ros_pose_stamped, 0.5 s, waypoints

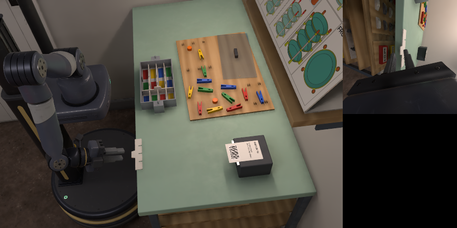R 234 -326 861, 86 25 -44, 36 32 88, 23. Base. Camera 458 -1029 1922, -1 63 -77, 99 -8 -8
pose: {position: {x: 0.2337, y: -0.3263, z: 0.8607}, orientation: {x: 0.436, y: 0.728, z: 0.385, w: 0.362}}
gripper: {position: 0.0234}
base: {forward: 0.0000, left: 0.0000, turn_left: 0.000}

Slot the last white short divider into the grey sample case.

pose: {position: {x: 0.2288, y: -0.3228, z: 0.8422}, orientation: {x: 0.500, y: 0.504, z: 0.492, w: 0.503}}
base: {forward: 0.0000, left: -0.0002, turn_left: 0.000}
